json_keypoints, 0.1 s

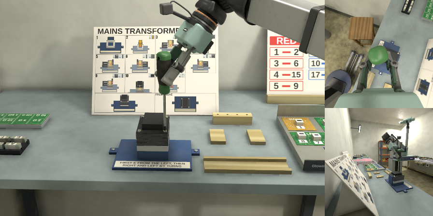R 608 -493 236, 58 25 -78, 40 -91 1, 32. Base. Camera 566 285 505, 6 -91 -41, -100 -6 -2
{"arm": {"points": [538.0, -522.4, 329.1, 597.2, -468.8, 235.8, 618.4, -516.8, 236.3]}, "base": [0.0, 0.0, 0.000]}

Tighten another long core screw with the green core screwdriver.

{"arm": {"points": [537.3, -516.4, 328.1, 600.6, -471.0, 233.8, 615.8, -514.9, 234.3]}, "base": [0.1, 0.0, 0.000]}
